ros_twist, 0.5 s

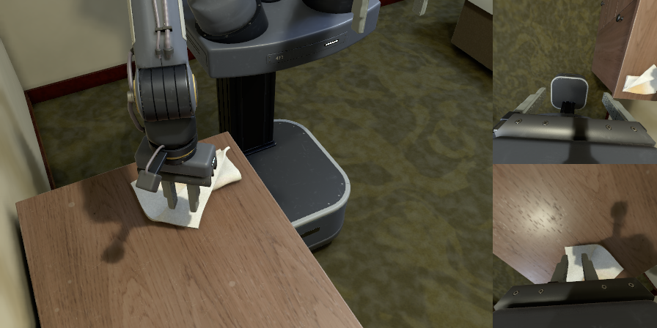R 480 -427 857, 0 0 -100, -60 -80 0, 25. L 444 -38 1074, 0 0 -100, 0 -100 0, 110. Camera 973 -549 1470, -62 30 -73, 44 90 -1

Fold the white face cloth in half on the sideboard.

right_twist: {linear: {x: 0.007, y: 0.006, z: -0.071}, angular: {x: 0.01, y: 0.00, z: 0.11}}
right_gripper: {position: 0.000}
left_twist: {linear: {x: 0.000, y: 0.000, z: 0.000}, angular: {x: 0.00, y: 0.00, z: 0.00}}
left_gripper: {position: 0.110}
